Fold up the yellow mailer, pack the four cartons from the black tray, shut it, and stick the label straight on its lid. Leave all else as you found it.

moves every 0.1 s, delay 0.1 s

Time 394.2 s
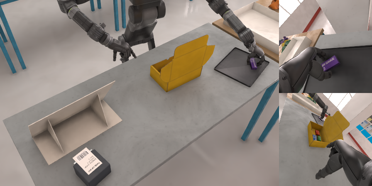C547 R480733531518598500598482500071t515488623i516606624m506544574r490540567l479539560e399680587 L685776572500600500400500508048t515485624i524421626m506422625r490459566l478461559e628714646

Lt500495500i500506500m500505500
Lt500496500i500506500m500505500
Lt500496500i500506500m500505500
Lt500496500i500506500m500505500
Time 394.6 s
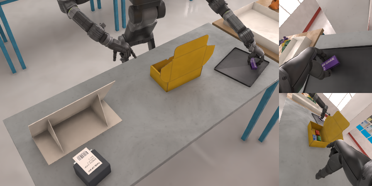C547 R480733531518598500598482500071t515488623i516606624m506544574r490540567l479539560e399680587 L685776572500600500400500508035t515479624i524429626m506429625r490459566l478461559e628714646

Lt500496500i500506500m500505500
Lt500501500i500502500m500505500
Lt500497499i500503499m500501499
Lt501489497i499505498m500503498r500500498l501500499
Lt501481496i499508498m500505498r500500497l501500497
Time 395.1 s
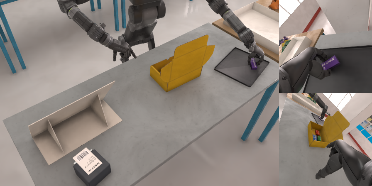C547 R480733531518598500598482500071t515488623i516606624m506544574r490540567l479539560e399680587 L685776572500600500400500508030t515478625i524434626m506434626r490459566l478461559e628714646

Lt501481496i499509498m500507498r500500497
Lr500500497l501500497
Li499510497m500508497r500500497
Lr500500497l501499498
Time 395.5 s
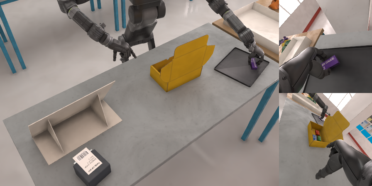C547 R480733531518598500598482500071t515488623i516606624m506544574r490540567l479539560e399680587 L685776572500600500400500508027t515475624i524433626m506433625r490460562l479461556e628714646

Lr500500497l500500498
hold
L500496501t502483495r500499497l500500498
L500480501
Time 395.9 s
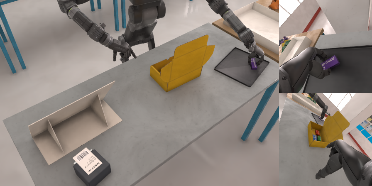C547 R480733531518598500598482500071t515488623i516606624m506544574r490540567l479539560e399680587 L685776572500600500400500508027t515475624i524434625m507433625r490460559l479461553e628714646

L500462501e512489509
L500449502r499499499l500499499e516484510
L497446502
L485453503500503501500
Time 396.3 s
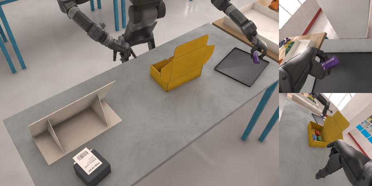C547 R480733531518598500598482500071t515488623i516606624m506544574r490540567l479539560e399680587 L685761573500600500400500508027t515475624i524434625m507433625r490458557l479460552e632710650

L470464503501507501500t503483496r500499499l500499499
L456480505501510501500
L448491506501511501500
L444498507501511501500
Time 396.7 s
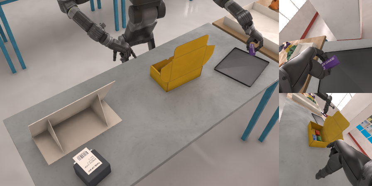C547 R480733531518598500598482500071t515488623i516606624m506544574r490540567l479539560e399680587 L672749574500600500402500518027t516476624i524434625m507433625r490457556l478459551e636708656

L443499506500511501500
L444499506500512502500e498507511
L445499506501512502500e498506508
L444499506501512502500e496507504
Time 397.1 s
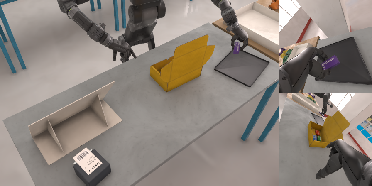C547 R480733531518598500598482500071t515488623i516606624m506544574r490540567l479539560e399680587 L649748577499600501406499534027t516476624i524434625m507433625r490457556l478459551e635712662

L444500506501511502500e494509501
L444499506501511502500e493509498
L444499505501512501500
L445499503501512501500
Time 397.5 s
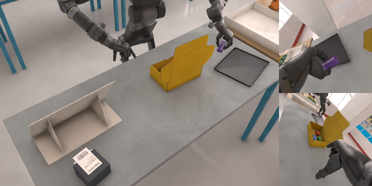C547 R480733531518598500598482500071t515488623i516606624m506544574r490540567l479539560e399680587 L626748579498600502413497548027t516476624i524434625m507433625r490457556l478459551e633716663

L446499501501512502500
L447499493500512502500
L448499484500512501500e482509471
L450499478501511501500e480506465
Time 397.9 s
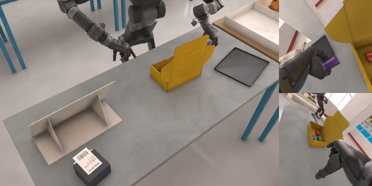C547 R480733531518598500598482500071t515488623i516606624m506544574r490540567l479539560e399680587 L603748578497600503422496563027t516476624i524434625m507433625r490457556l478459551e628721658

L452499475501511501500
L452500475500512501500
L451501476500512501500
L451502476500512501500
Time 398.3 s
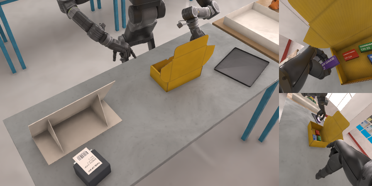C547 R480733531518598500598482500071t515488623i516606624m506544574r490540567l479539560e399680587 L585748569497600505432495573027t516476624i524434625m507433625r490457556l478459551e618723644

L454505478500511501500e474501472
L463518483500509501500e479503483
L476531490500505501500e485508496
L489540496500502501500
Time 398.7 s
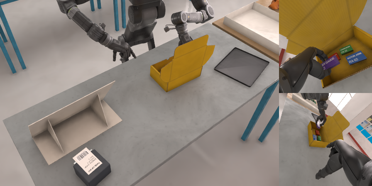C547 R479733531518598500598482500071t515488623i516606624m506544574r490540567l479539560e399681587 L566751560497600506444493583027t516476624i524434625m507433625r490457556l478459551e607724633

L497543500499501501500
L501539502
L502532502
L501523501
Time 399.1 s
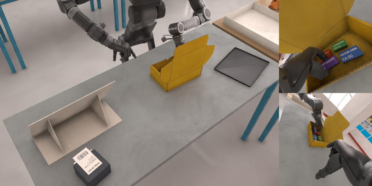C547 R480733531518598500598482500071t515488623i516606624m506544574r490540567l479539560e399681587 L563768559496600506446493584027t516476624i524434625m507433625r490457556l478459551e604729637

L501518501
L500511502
Lm500504500r500499500
L501510502t500481495m500505499
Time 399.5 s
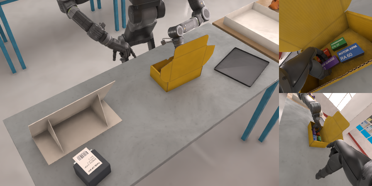C547 R479733531518598500598482500071t515488623i516606624m506544574r490540567l479539560e399680587 L563774559497600504446495584027t517477625i524435625m506436623r490457556l478459551e603731639

hold
hold
hold
L502508502t500490498i499504499m500502500
L502507502t500499500i500499500m500499500
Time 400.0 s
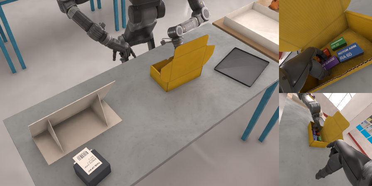C547 R479733531518598500598482500071t515488623i516606624m506544574r490540567l479539560e399681587 L563774559497600503446496584027t517478625i524436625m506437623r490457556l478459551e603731639

Lt500501500
L502504502t500501500i500498500m500497500
L502488502t500501500i500497500m500496501e504494495
L502470502t500501499i500497500m500495501e506490491
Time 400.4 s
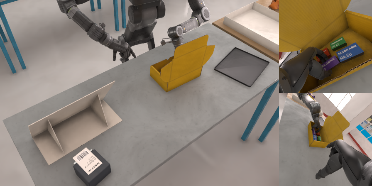C547 R479733531518598500598482500071t515488623i516606624m506544574r490540567l479539560e399681587 L563774559497600504446495584030t517481625i524434625m506437622r490457556l478459551e603731639

L502454500t500502500i500496500m500496501e506487487
L502450502t499500500i500495501m500496502r500500503l501502502e506486486
L504453506498505499500i500496500m500496502r500502506l500502505
L508460511496510498500t498498500m500497501r500504505l500501504
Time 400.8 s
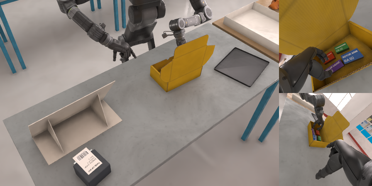C547 R480733531518598500598482500071t515488623i516606624m506544574r490540567l479539560e399680587 L563759559496600505446494584037t517482625i524429625m506431624r490457557l478459551e605726635

L512473514494514498500i500499500m500498501r500502505l500500503
L514485515494515498500m500498500r500501505l500499503
L514491516493516497500m500499500r500499503
L513491516493516497500r500500502l500500502
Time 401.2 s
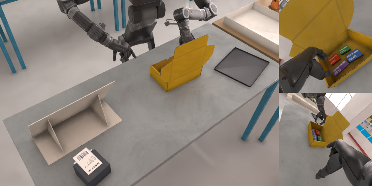C547 R480733531518598500598482500071t515488623i516606624m506544574r490540567l479539560e399680587 L567748563499600499459501591038t515480625i524427625m506427625r490460563l478461556e615723639

L513491516493516497500
L513491515493515498500l501500501
L509494511495510499500l501500501
hold
